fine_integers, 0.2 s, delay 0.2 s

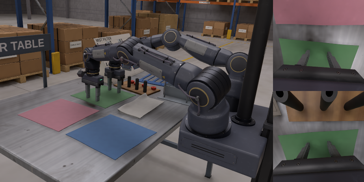R 679 -92 16, 0 0 -100, -100 3 0, 57. L 684 78 16, 0 0 -100, 100 -3 0, 56. Base. Camera -175 986 491, 52 -79 -33, -83 -56 5
67896,-9171,1590,-21854,22549,38,5677,68390,7758,1581,22502,21877,22,5620,0,0,0

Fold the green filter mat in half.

67825,-9240,1182,-21871,22565,52,5008,68419,7751,1182,22510,21881,14,4819,6,1,-2
